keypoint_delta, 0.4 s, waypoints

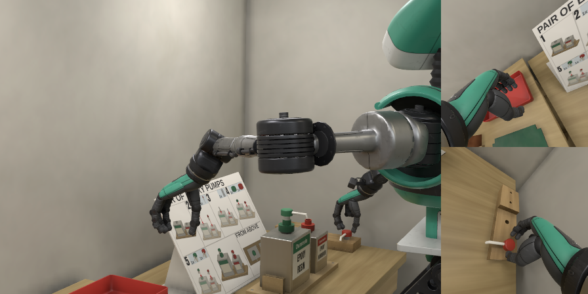R 409 604 2150, 0 100 0, -64 0 77, 37, tips 15 21 124, 23 73 125, 6 73 126, -10 40 66, -22 39 60. L -89 428 1510, 1 100 0, 90 -1 -44, 48, tips 15 -16 124, 21 -78 125, 4 -79 125, -12 -79 122, -27 -81 109. Base. Camera 674, 0 16 99, 100 -1 0

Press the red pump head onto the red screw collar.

R500514499490500512509500489t500507500i500491500m501490500r500500500l500500500 L500500500496500502504500498t500500500i500500500m500500500r500501500l500500500 B500500500
